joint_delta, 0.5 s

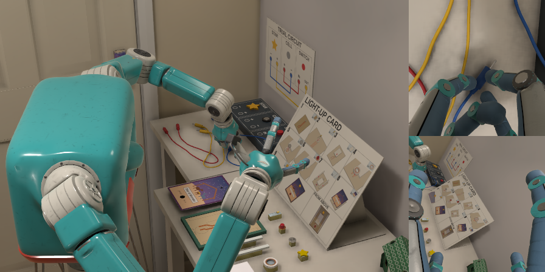R joints 37 47 8 118 106 -66 78, 438 -194 432, 32 94 -11, 94 -33 -12, 126, tips 0 -73 123, 72 0 123, 0 72 123, -72 0 123. L joints 18 77 -36 108 49 -81 -76, 388 536 23, 14 37 -92, 35 85 39, 0, tips 0 22 123, 10 0 124, 0 17 79, -15 0 123. Torso joints 455. Base. Camera 290 -1390 1159, 1 87 -50, 100 -2 -2

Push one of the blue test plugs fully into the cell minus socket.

L508513554379761524321500t500501500i505500499m500500501r500500500
